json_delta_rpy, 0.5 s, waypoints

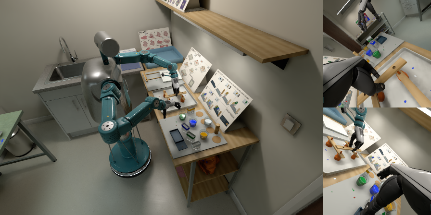R 403 -345 1072, 19 7 -98, 92 33 21, 96, tips 15 -12 123, 21 106 124, 4 106 125. L 527 -72 999, 0 1 -100, -5 100 1, 7, tips 16 -32 124, 16 -64 125, 7 -45 62. Base. Camera 169 -1118 1832, 16 73 -66, 96 -27 -6

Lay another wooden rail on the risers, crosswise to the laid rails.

{"right": {"position": {"x": -0.2, "y": 0.6, "z": 0.4}}, "left": {"position": {"x": 1.8, "y": -4.2, "z": -10.0}, "rotation": {"roll": -0.1, "pitch": -0.4, "yaw": -1.0}, "grip": 0.00, "thumb": {"thumb_x": 1.6, "thumb_y": -13.4, "thumb_z": -4.1}, "index": {"index_x": 2.1, "index_y": 14.6, "index_z": -4.9}, "middle": {"middle_x": -0.5, "middle_y": 1.2, "middle_z": 0.1}}, "base": {"forward": -0.1, "left": 0.2, "turn_left": 0.0}}
